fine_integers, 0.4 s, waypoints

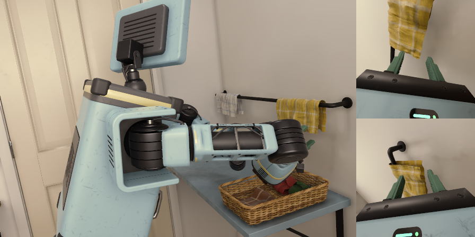R 669 -110 1053, 90 -3 44, 44 -2 -90, 57. L 676 82 1043, 89 -4 45, 45 -1 -89, 55. Base. Camera -113 -889 1352, 35 92 -17, 92 -37 -13
66925,-10986,105304,-8535,8861,-14266,5680,67649,8203,104277,-8369,8831,-14230,5519,0,0,0

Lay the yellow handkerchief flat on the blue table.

70186,-11078,107645,-8082,8415,-14412,5681,70881,8126,106612,-7892,8318,-14378,5519,0,-3,0
